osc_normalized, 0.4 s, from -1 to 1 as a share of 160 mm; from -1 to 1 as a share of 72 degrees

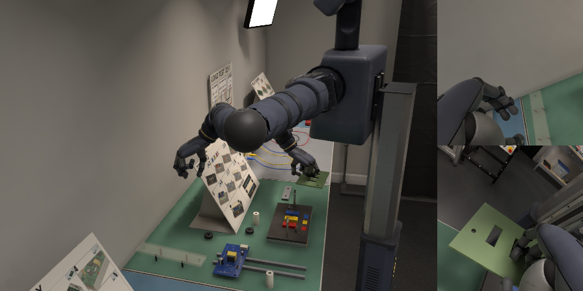R 198 -97 142, 0 0 -100, -99 -14 0, 16, tips 17 25 107, 18 66 109, 6 45 63, -10 43 56, -22 41 51. L 409 358 312, 0 0 -100, -88 -48 0, 26, tips 15 -26 124, 23 -68 125, 6 -68 125, -10 -40 66, -21 -39 60. Base. Camera -251 1221 822, 50 -78 -36, -85 -53 -5

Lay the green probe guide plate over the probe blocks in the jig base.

[0.097, 0.484, -0.016, 0.002, 0.000, 0.065, 1.00, 0.000, 0.000, 0.000, 0.000, 0.000, 0.000, 0.000, 0.000, 0.000, 0.000, 0.000, 0.000, 0.000, 0.000, 0.000, 0.000, 0.000, 0.000, 0.000, 0.000, 0.000, 0.44, 0.000, 0.000, 0.000, 0.000, 0.000, 0.000, 0.000, 0.000, 0.000, 0.000, 0.000, 0.000, 0.000, 0.000, 0.000, 0.000, 0.000, 0.000]
